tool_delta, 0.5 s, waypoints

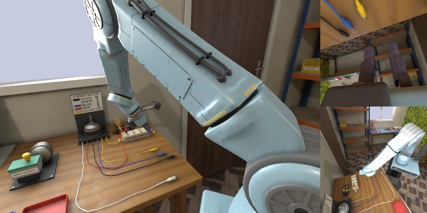R -55 331 608, 48 86 19, -27 -6 96, 21. Base. Camera 431, -1 35 94, 100 3 0

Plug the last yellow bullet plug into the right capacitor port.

R512470542498463488500 B500500500
